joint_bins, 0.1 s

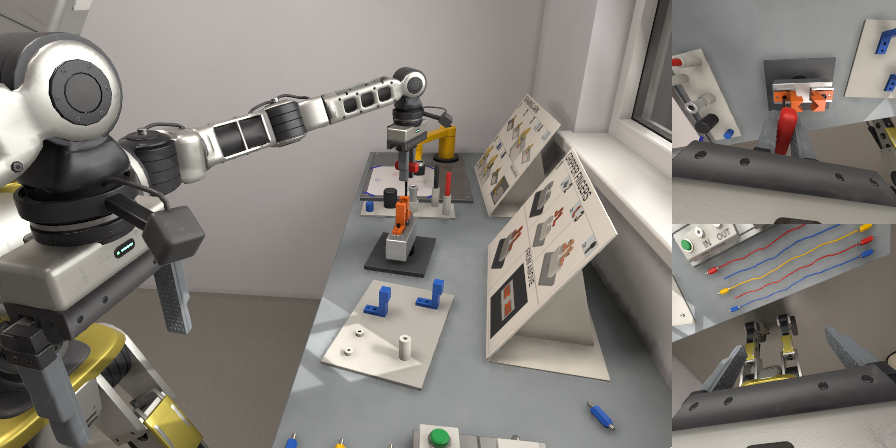R joints 120 47 -84 118 -58 103 -103, 320 -159 328, 0 0 -100, 0 -100 0, 110. L joints 88 70 -68 40 74 -102 -50, 394 667 198, 0 0 -100, -30 -96 0, 17. Torso joints 356. Base. Camera 564 -375 577, -29 85 -43, 95 30 -4

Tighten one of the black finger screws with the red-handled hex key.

128 128 128 128 128 128 128 255 126 128 132 128 126 127 171 0 128 128 128 128
